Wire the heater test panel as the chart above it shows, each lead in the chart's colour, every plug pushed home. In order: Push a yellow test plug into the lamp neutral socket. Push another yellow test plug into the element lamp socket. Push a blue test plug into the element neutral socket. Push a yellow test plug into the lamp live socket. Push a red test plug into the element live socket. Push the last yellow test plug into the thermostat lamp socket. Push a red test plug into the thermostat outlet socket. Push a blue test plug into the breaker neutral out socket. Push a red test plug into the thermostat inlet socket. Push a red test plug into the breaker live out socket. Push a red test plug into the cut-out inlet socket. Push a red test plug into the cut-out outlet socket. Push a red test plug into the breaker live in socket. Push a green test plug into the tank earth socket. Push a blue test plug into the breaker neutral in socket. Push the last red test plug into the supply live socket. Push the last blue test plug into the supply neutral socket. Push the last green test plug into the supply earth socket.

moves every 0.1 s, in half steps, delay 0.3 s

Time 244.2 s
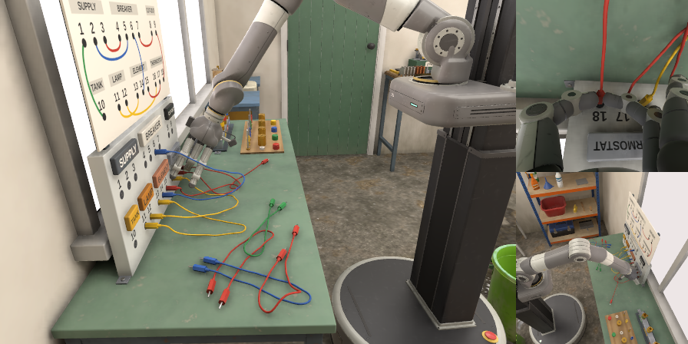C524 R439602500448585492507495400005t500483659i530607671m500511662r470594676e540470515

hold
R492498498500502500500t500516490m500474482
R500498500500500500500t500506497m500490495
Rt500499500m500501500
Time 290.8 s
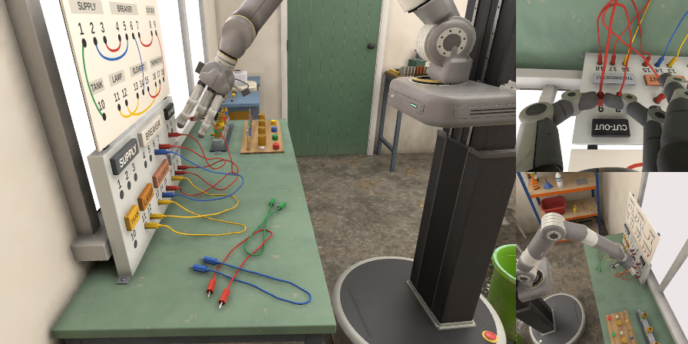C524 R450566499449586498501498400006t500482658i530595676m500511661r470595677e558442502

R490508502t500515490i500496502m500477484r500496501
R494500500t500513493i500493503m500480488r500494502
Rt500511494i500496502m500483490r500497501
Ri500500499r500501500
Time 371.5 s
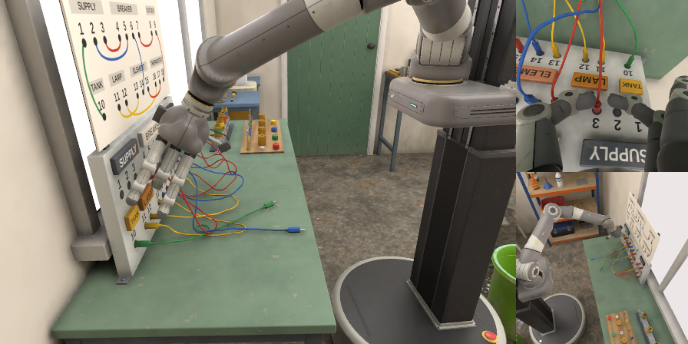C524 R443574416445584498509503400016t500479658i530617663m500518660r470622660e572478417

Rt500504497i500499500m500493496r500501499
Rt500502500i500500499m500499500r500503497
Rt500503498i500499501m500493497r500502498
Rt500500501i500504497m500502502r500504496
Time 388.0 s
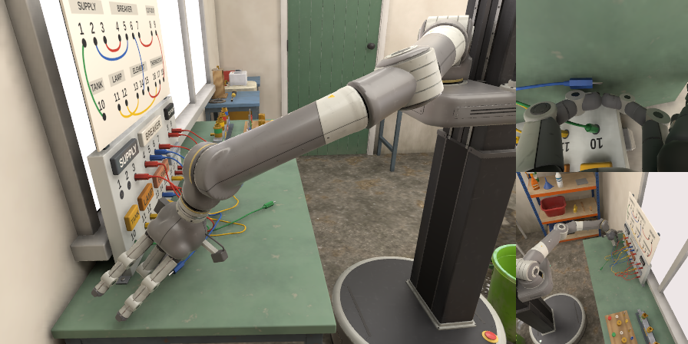C524 R444613389448584513458488410000t500488658i530624657m500509660r470624657e569525412

R531498489500490500500t500517489i500492506r500492506
R532500489500490500500i500492506r500492506
R532500489500490500500t500516489i500492505m500474480r500492505
R534500490500484498500t500512491i500492505m500479484r500492505
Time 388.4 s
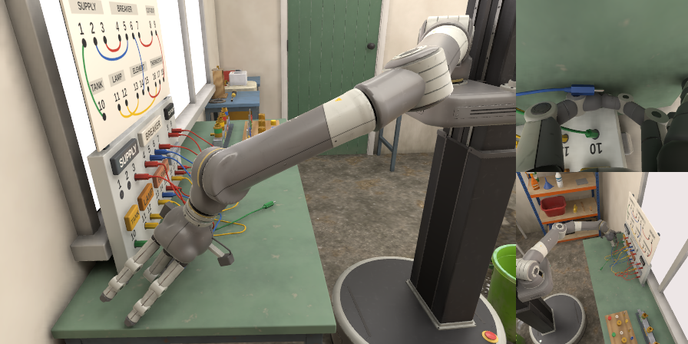C524 R448614387447584511462488408000t500489657i530617663m500506659r470617663e575523408

R540502490502480498500t500508494i500492505m500484489r500492505
R544504492502476500500t500505496i500492505m500490493r500492505
R546504494502474500500t500501498i500492505m500496496r500492505e525450489
R546504496504474498500t500497500i500492505m500501500r500491504
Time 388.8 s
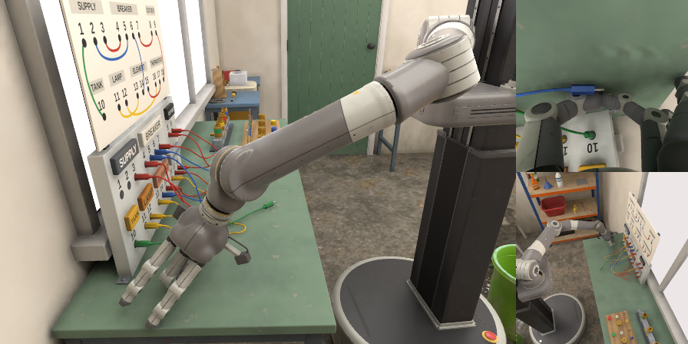C524 R455613385446584504472487405000t500489657i530611667m500506659r470608669e582517403

R546504500504476498500i500492505m500502500r500492504
R546504502504476498500r500501500
R546506502504476498500t500501499i500496503m500498498r500508496
R540506504504480500500t500509495i500499501m500486491r500510494
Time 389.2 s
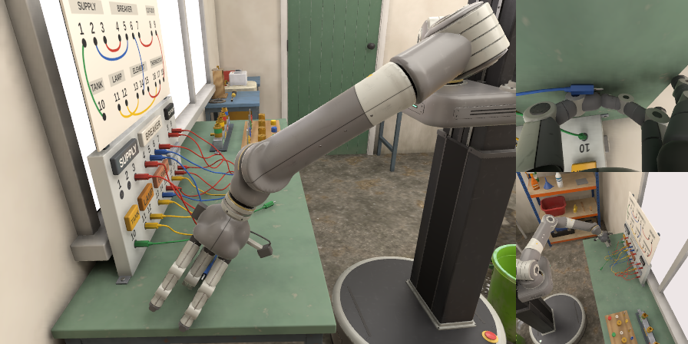C524 R465613383446584494490486402000t500487656i530608669m500507659r470598675e587504402

R532506503504484500500t500515490i500497502m500476482r500505497
R520500503504488498500t500515490i500492504m500477482r500496502
R506492502504492498500t500511492i500494503m500481486r500491504
R498478504504488500500t500506495i500497502m500488491r500497501
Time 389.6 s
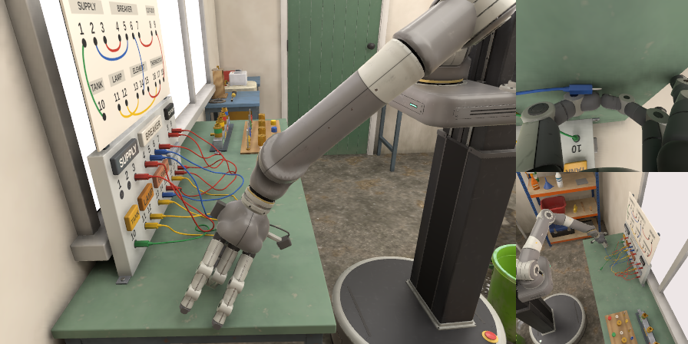C524 R474613383447584486504486401000t500488655i530609669m500506657r470604672e587493404

R496464504504482502500t500494500i500506496m500505499r500513493
R500458504502470500500t500484503i500519487m500520503r500520488e489462516
R504460504500458500500t500482504i500518487m500522505r500517489e483462519
R504468506500448500500t500487503i500514490m500517504r500515489e477470521
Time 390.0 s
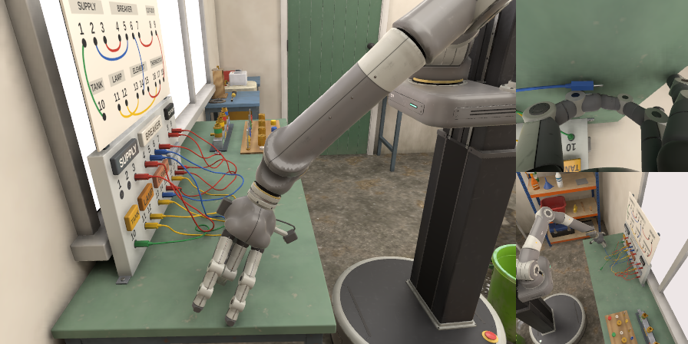C524 R475610383449584483513488402000t500488654i530605671m500505656r470599674e586487406

R504482508502442500500t500495501m500506502
R506492508502440500500
R506498510500440500500t500502500m500498500
R506500508500438500500
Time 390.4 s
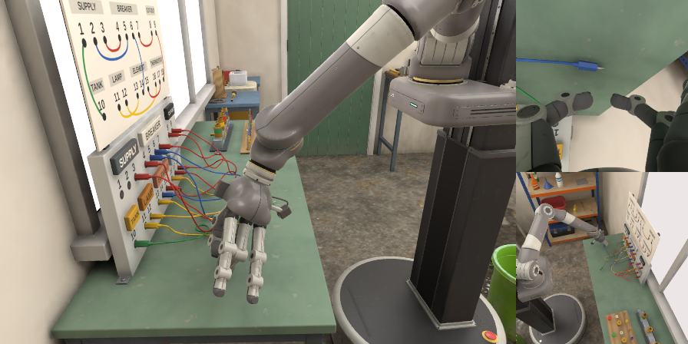C524 R477602384457584467545489412030t500472658i530624657m500525660r470621660e581481411

R504502508500438500500t500502501i500502498m500498500e447514528
R504502508500438502500
R504502508500438502500t500502501m500498500
R504500508500440500500
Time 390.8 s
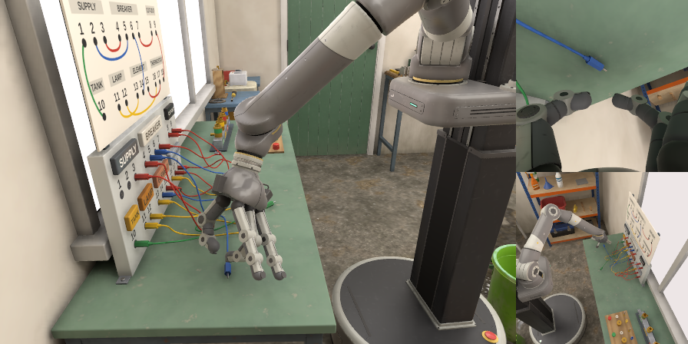C524 R478602385475584452581491442027t500473657i530623659m500524660r470625657e571481417

R506500508500440500500t500501500
R506502506500446500500
R502502506500454502500t500501500m500499500
R502502504500464502500
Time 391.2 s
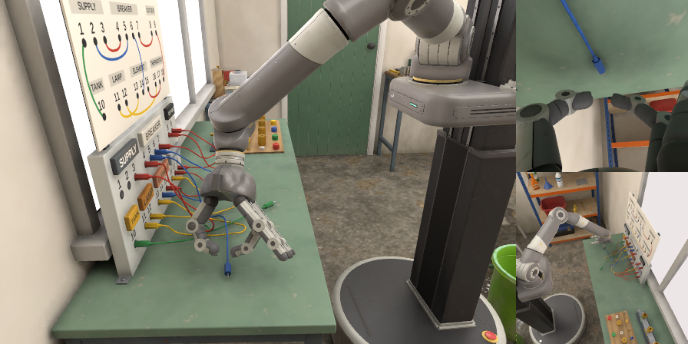C524 R480602386499584447599492485024t500475658i530623659m500522660r470625657e560486423

R502500502500476500500
hold
R502500500500498500500
hold
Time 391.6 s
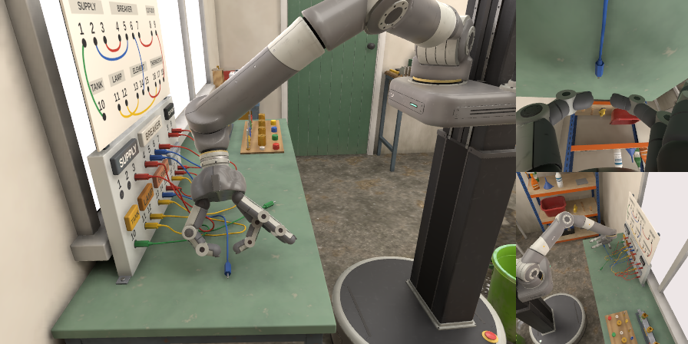C524 R481602387515585449598493517023t500476658i530623659m500522660r470625657e554491427

hold
R495516512500504500500
R493534524500506500500
R493546530500508500500e490526502
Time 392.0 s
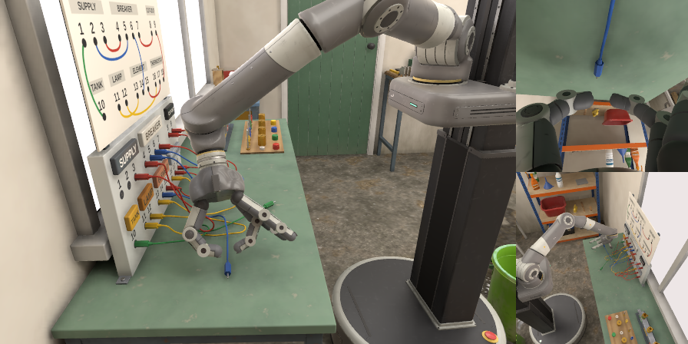C524 R481602388516585450598493520022t500476658i530623659m500522660r470625657e554491427

R495548526500508500500e492532498
R500538510e494524500
R500524498e496516500
R500510496
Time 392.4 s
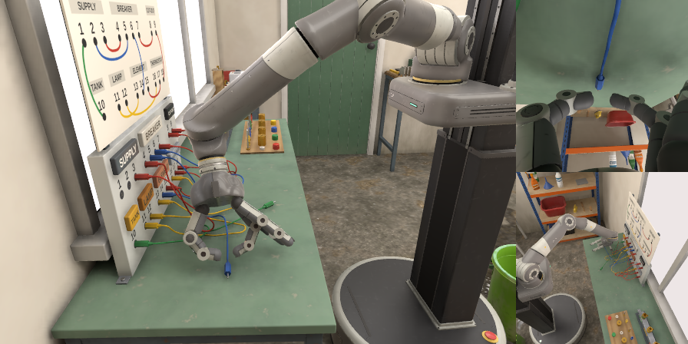C524 R480610392514585449599493515022t500476658i530623659m500522660r470625657e552496428

R502506498
hold
Rt500503500m500496500
Rt500504500i500501499m500495500
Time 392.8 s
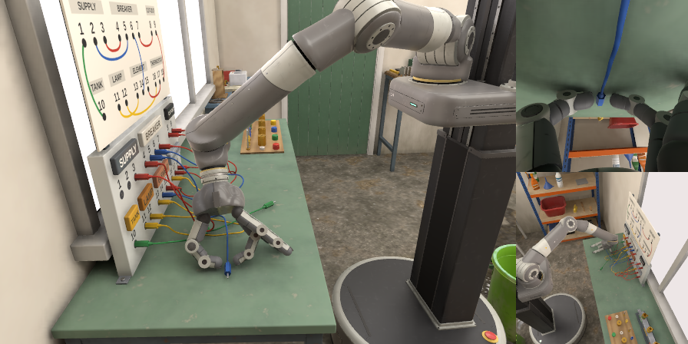C524 R480614393514585449599493515022t500476658i530624658m500522660r470625657e551498428

Rm500495500
Rt500504500m500495500
Rt500503500m500495500
Rt500503500m500495500
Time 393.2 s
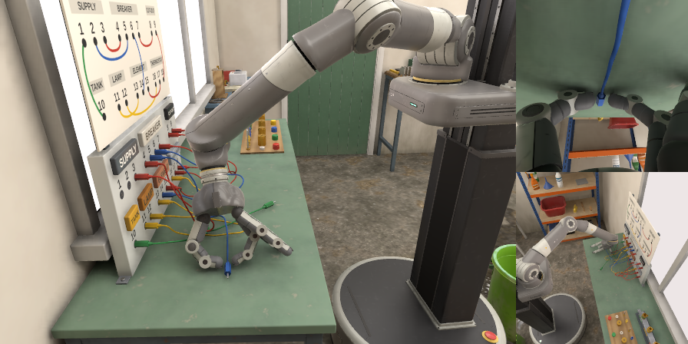C524 R480614393514585449599493515015t500479658i530624658m500517660r470625657e551498428

Rt500503500m500495500
Rt500504500m500495500
Rt500499500m500499499
Rt500506496i500499501m500488492r500497503
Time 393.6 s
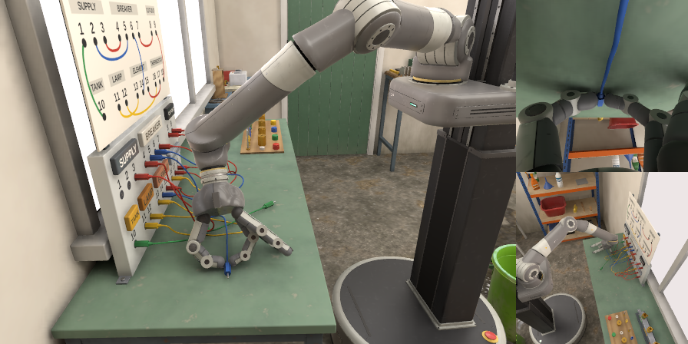C524 R480614393514585449599492515007t500482658i530624658m500512660r470625657e551498428

Rt500513492i500495504m500478484r500493506
Rt500519488i500491507m500471478
Rr500492506
R500504498498502502500t500520488i500493506m500470478r500492506
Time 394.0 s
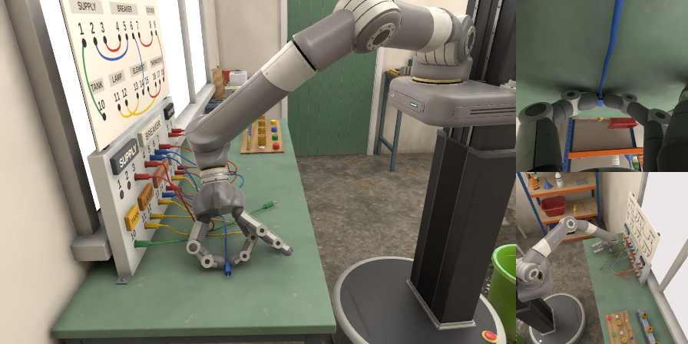C524 R480614393514585449599492515006t500482658i530624658m500512660r470622659e551498428

Ri500492506r500492506
Rr500492505
Rt500519487m500469477r500492505
Rr500492505
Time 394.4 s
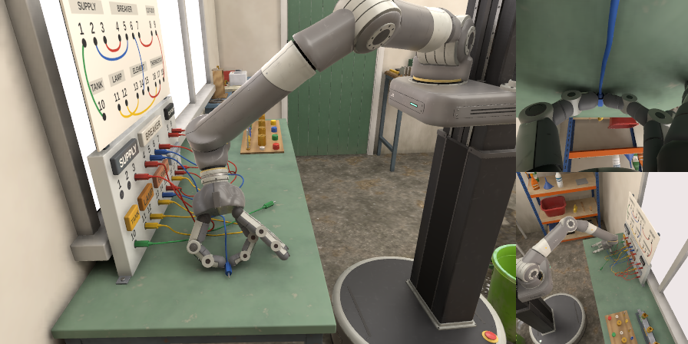C524 R480614393514585449599492514006t500483658i530623659m500512661r470613667e551498428

R500500498r500492505
R500492498
R502474496
R508458494498504504500i500492506
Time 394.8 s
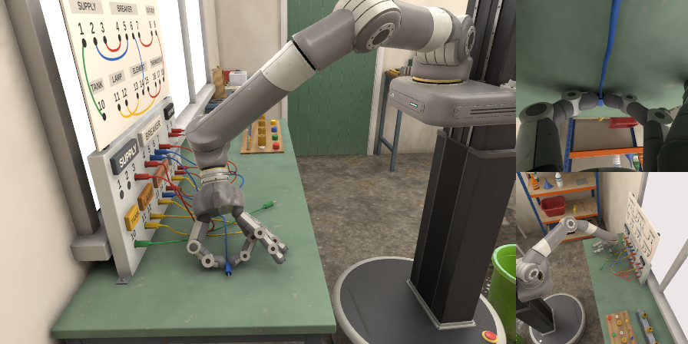C524 R480614393514585449599492514006t500483658i530621660m500512661r470603673e551498428

R526446491500514508500t500518488i500492505m500471478r500499500
R545440484500524510500t500515490i500492505m500475483r500497501
R557440477499536514500t500512492i500492505m500480487r500496502
R553442478501546516500i500492505r500496502e620418453
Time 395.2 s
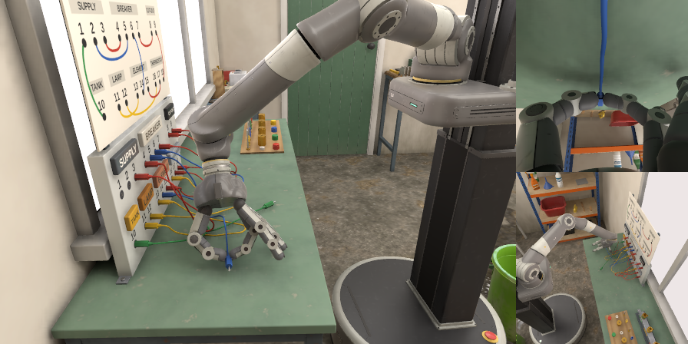C524 R482606392509585448599495509006t500483658i530612666m500512661r470599675e557489425

R533442483505552516500t500514491i500492505m500477484r500497501
R503438488505558514500t500516490i500492504m500474482r500499500
R468432495506560510500t500518488i500491504m500472479
R444428502506558508500t500520487m500469477r500499500
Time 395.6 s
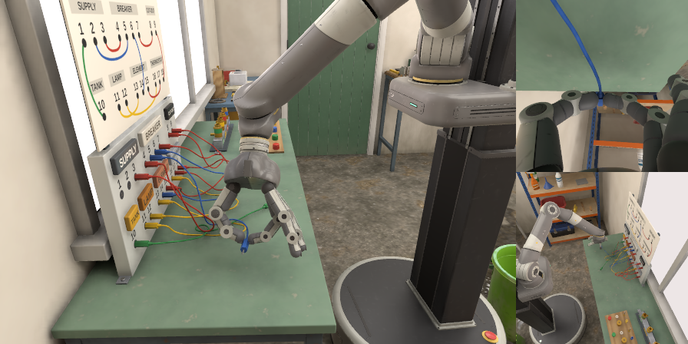C524 R492592387482585450597507476006t500483658i530603672m500512661r470595677e581471416

R438434501506552508500r500499500
R444442502506546506500
R448448504506544506500m500469476
R450450510508542506500
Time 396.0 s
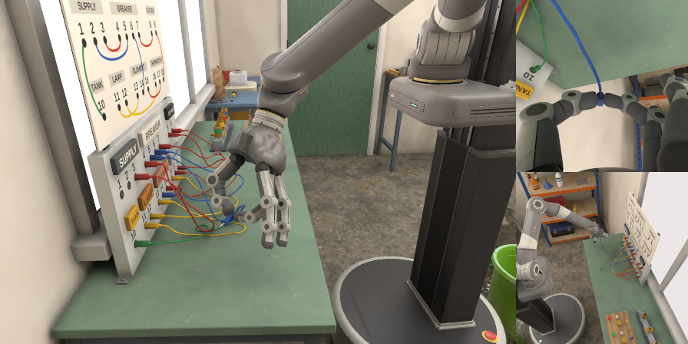C524 R482577388457584467577514438005t500483659i530595676m500512661r470594677e594465413

R453454514508542506500e528558461
R453456520508542506500e520576457
R455460528510544504500e505576466
R454462538512546505500e489574475
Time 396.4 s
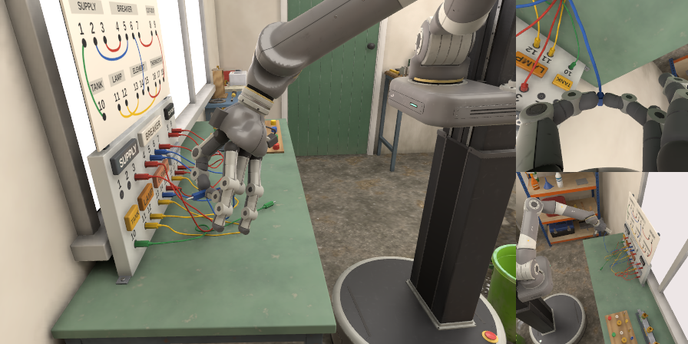C524 R471566390446583487552520417005t500483659i530594676m500511661r470594677e599472408

R452470544512544505500e471574483
R448482546512544503500
R446502540510536502500
R449524530506524502500
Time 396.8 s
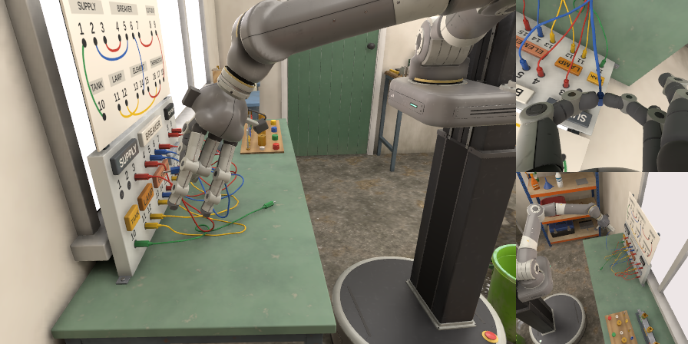C524 R461558399444582512522529407005t500483659i530594676m500511661r470594676e597488402

R455540516504514502500
R460552504t500518487m500472478
R468550501500500500500t500515490i500499501m500476483r500499501
R476538501t500517488m500473480
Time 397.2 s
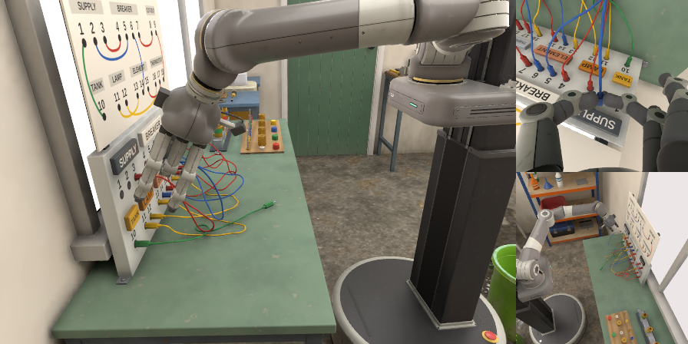C524 R450562406447580528502534406005t500483659i530594676m500511661r470594676e583499404

R484524499t500519487m500471478r500501500
R488514499t500516489i500498501m500475482r500499500
R494508500t500512492i500495502m500480487r500496501
Rt500509494i500496501m500484490r500497501
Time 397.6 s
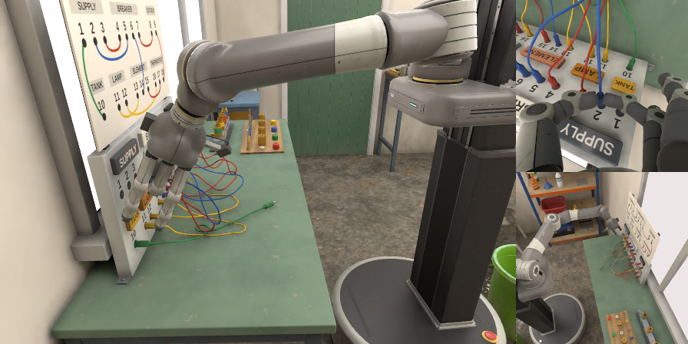C524 R444571406447580529502535406005t500483659i530594677m500511661r470594677e577505407

Ri500499500r500499500
Ri500503499r500502499
hold
R496498498500502500500
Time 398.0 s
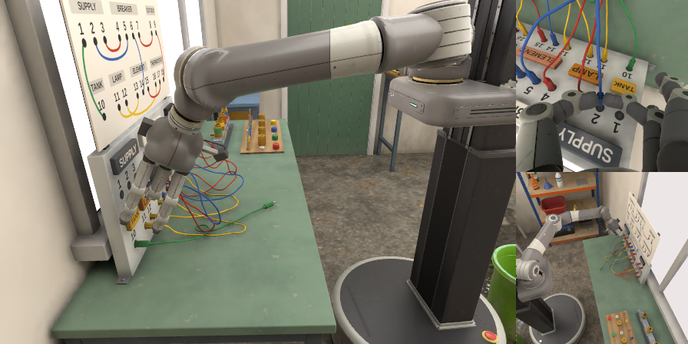C524 R443572406447580528502534406006t500482659i530590678m500511661r470591678e576506407

R492498498498504500500
R490498498i500501499r500502499
R492500500500502502500
R492500500
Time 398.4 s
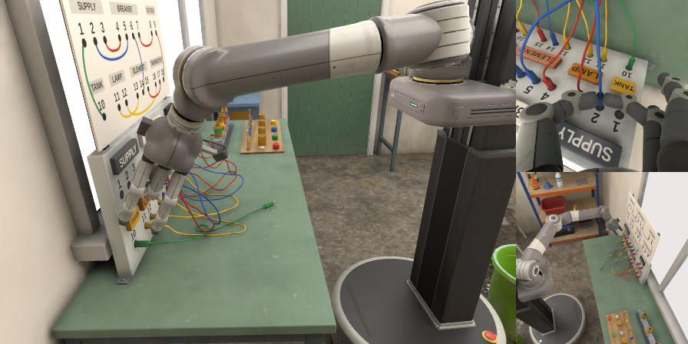C524 R442571405447580529500534406006t500482659i530593677m500511661r470592677e574506408

R490500500500500500500
R490500502
R492500502
R492498498
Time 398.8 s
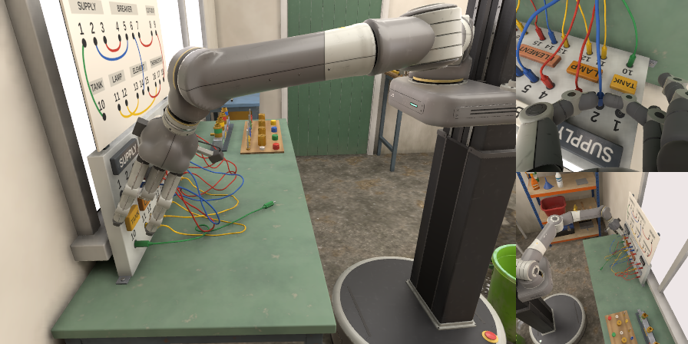C524 R440572405447580529499534406006t500482658i530594676m500511661r470594676e572507409

R492498500t500512493m500481488
R492498500t500513491i500501500m500478485
R492498500t500515490m500476482
R490498500t500517489m500473480
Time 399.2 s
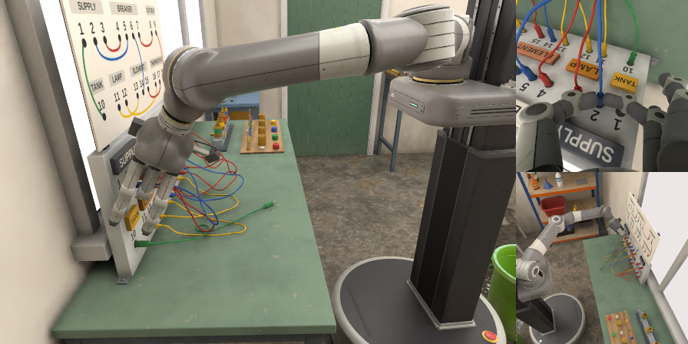C524 R439571405447580529499534406006t500482658i530594676m500511661r470594676e570507410

R488500499t500519488m500471478
R488500499t500519488m500470477
hold
hold
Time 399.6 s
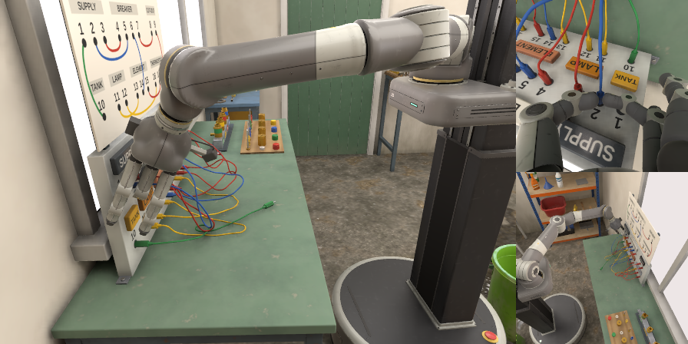C524 R438571405447580529499534406004t500483658i530595676m500511661r470594676e569508411

hold
R496500500t500511494m500482489
R498500500t500501499m500498499
Rt500499500m500501500
R500500500t500497500m500503500
R504502502t500496500m500505500
R508504502t500493500i500507497m500510500r500507497
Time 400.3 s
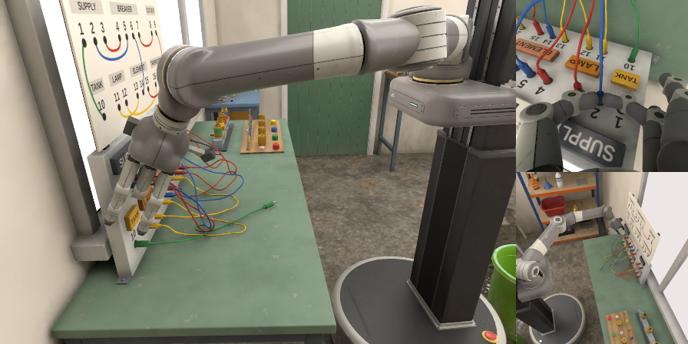C524 R437571405447580529499534406004t500483658i530595676m500511661r470594676e568508412

R514506503i500518490m500509500r500519490
R520506503t500497500i500520488m500506499r500520489
R524498503i500518488r500516490
R530486503i500514490r500514490
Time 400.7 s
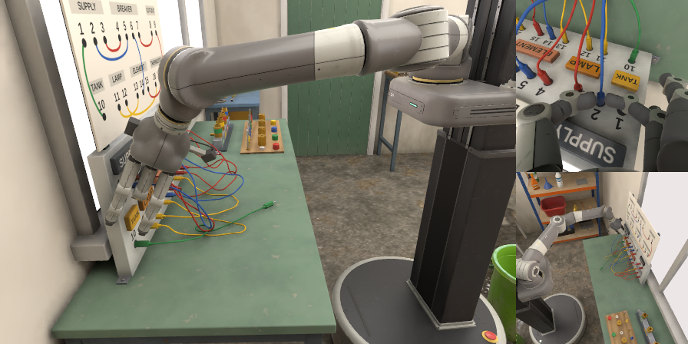C524 R438572405447580529499534406016t500478658i530598675m500517661r470597675e570508410

R534470504500498500500i500509493r500510492
R538456502500496500500i500505495r500507494
R540450504498488500500i500503498
R540452506496476498500r500505496
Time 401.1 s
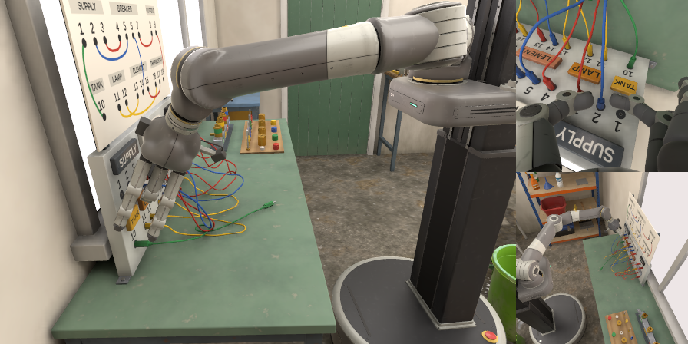C524 R444570406447580529500534406022t500476658i530621660m500521660r470620661e578504406

R536464508494466498500r500505496e550418500
R534476509492462498500e539406514
R532484511492460498500r500501499e529406523
R528486511494458498500e510406534
